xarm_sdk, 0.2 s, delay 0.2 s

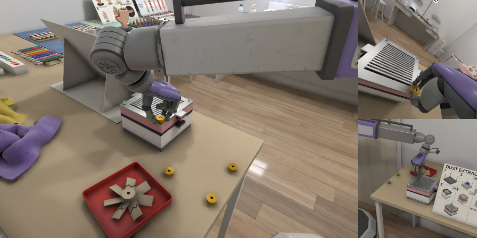R 669 125 878, 0 0 -100, -36 -93 0, 19, tips 14 30 122, 24 65 122, 5 63 123, -8 28 64, -17 31 57. Base. Camera 391 517 1216, 40 -71 -58, -85 -52 5
arm.set_servo_cartesian([668.9, 125.0, 877.9, 179.8, 0.1, -20.8])
arm.set_gripper_position(175)
arm.move_thumb(14.1, 29.7, 121.7)
arm.move_index(24.0, 64.7, 122.4)
arm.move_middle(5.5, 63.0, 123.4)
arm.move_ring(-7.6, 28.3, 64.2)
arm.move_little(-17.1, 31.2, 56.8)
base.move(0.0, 0.0, 0.0)

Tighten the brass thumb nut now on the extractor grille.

arm.set_servo_cartesian([669.0, 125.6, 879.6, 180.2, 0.1, 24.4])
arm.set_gripper_position(228)
arm.move_thumb(14.4, 26.0, 120.8)
arm.move_index(23.8, 69.3, 122.6)
arm.move_middle(5.4, 67.0, 122.6)
arm.move_ring(-7.7, 28.3, 63.3)
arm.move_little(-16.7, 31.3, 57.5)
